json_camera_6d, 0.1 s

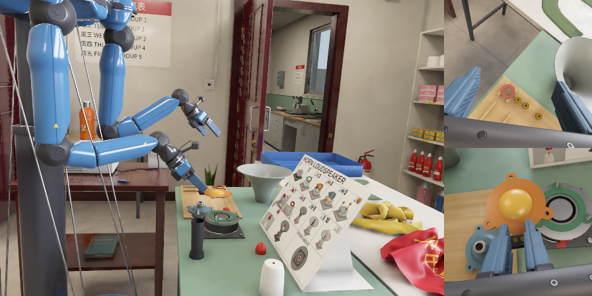R -72 138 1218, 64 71 30, 23 19 -95, 20. L -51 -70 1563, 57 65 51, 62 7 -78, 94. Base. Camera 493, 5 -98 -18
{"right": {"position": [-0.072, 0.138, 1.218], "rotation": [0.730, -0.682, 0.038, 0.229, 0.192, -0.954], "gripper": 0.020}, "left": {"position": [-0.051, -0.070, 1.563], "rotation": [0.542, -0.761, 0.357, 0.616, 0.071, -0.785], "gripper": 0.094}, "base": [0.000, 0.000, 0.000]}

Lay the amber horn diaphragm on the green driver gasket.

{"right": {"position": [-0.063, 0.150, 1.185], "rotation": [0.737, -0.676, 0.009, 0.188, 0.191, -0.963], "gripper": 0.000}, "left": {"position": [-0.051, -0.070, 1.563], "rotation": [0.542, -0.761, 0.357, 0.616, 0.071, -0.785], "gripper": 0.094}, "base": [0.000, 0.000, 0.000]}
